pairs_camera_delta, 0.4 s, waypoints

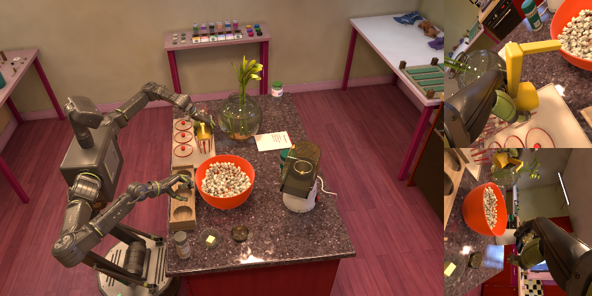R -140 182 1420, 76 52 39, 30 -81 50, 42, tips 15 19 124, 24 75 125, 6 76 125, -10 40 66, -21 39 59. L -98 -81 1847, -4 73 68, -99 7 -13, 68, tips 17 -7 125, 21 -89 126, 4 -90 126, -13 -90 121, -28 -85 109. Base. Camera 2267, -7 -74 -66

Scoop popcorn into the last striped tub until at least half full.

R: position x=+0 y=+0 z=+0 grip=+1 thumb thumb_x=+0 thumb_y=-1 thumb_z=+0 index index_x=+0 index_y=+0 index_z=+0 ring ring_x=+0 ring_y=+0 ring_z=+0 little little_x=+0 little_y=+0 little_z=+0 | L: position x=+0 y=+0 z=+0 rotation rx=-0.1 ry=+0.0 rz=-0.1 grip=-14 thumb thumb_x=+0 thumb_y=-31 thumb_z=-4 index index_x=-1 index_y=+17 index_z=+0 middle middle_x=+0 middle_y=+9 middle_z=-1 ring ring_x=+0 ring_y=+5 ring_z=+0 little little_x=+0 little_y=+0 little_z=+0 | base forward=+0 left=+0 turn_left=+0.0
